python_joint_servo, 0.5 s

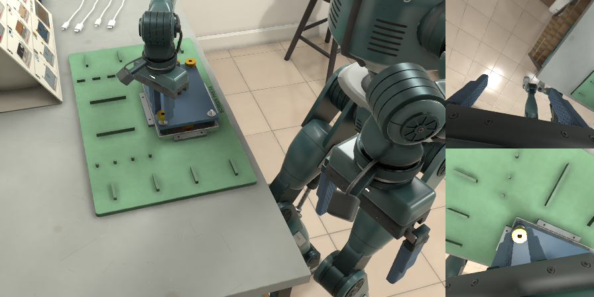R joints 66 53 -72 109 -104 93 -145, 431 -234 83, 0 0 -100, 32 -95 0, 25. L joints 124 53 -110 83 -71 100 -152, 489 343 319, 0 0 -100, 0 -100 0, 110. Torso joints 384. Base. Camera 864 553 842, -44 -57 -70, -81 58 3
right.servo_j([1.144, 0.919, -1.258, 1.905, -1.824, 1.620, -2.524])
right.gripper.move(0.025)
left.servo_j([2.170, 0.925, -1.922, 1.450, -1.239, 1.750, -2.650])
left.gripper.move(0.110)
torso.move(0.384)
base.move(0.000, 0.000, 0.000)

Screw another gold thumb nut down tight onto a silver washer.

right.servo_j([1.134, 0.918, -1.265, 1.899, -1.834, 1.607, -2.527])
right.gripper.move(0.000)
left.servo_j([2.169, 0.924, -1.923, 1.448, -1.239, 1.750, -2.650])
